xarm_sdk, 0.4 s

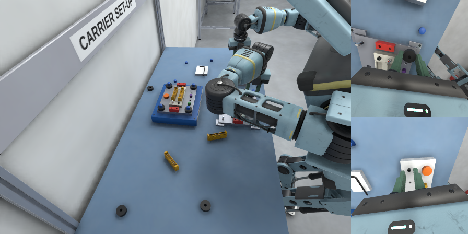R 548 -314 57, 0 0 -100, -83 -55 0, 21. L 373 -82 44, 0 0 -100, -91 -40 0, 33. Base. Camera 195 707 670, 46 -53 -71, -81 -58 -9
right.set_servo_cartesian([547.9, -313.6, 56.8, -179.9, 0.0, -56.4])
right.set_gripper_position(165)
left.set_servo_cartesian([372.7, -82.4, 44.4, -179.9, 0.0, -66.2])
left.set_gripper_position(253)
base.move(0.0, 0.0, 0.0)

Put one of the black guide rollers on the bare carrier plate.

right.set_servo_cartesian([548.1, -313.9, 56.6, -179.9, 0.0, -56.4])
left.set_servo_cartesian([372.8, -82.5, 34.2, -179.9, 0.0, -66.2])
left.set_gripper_position(176)
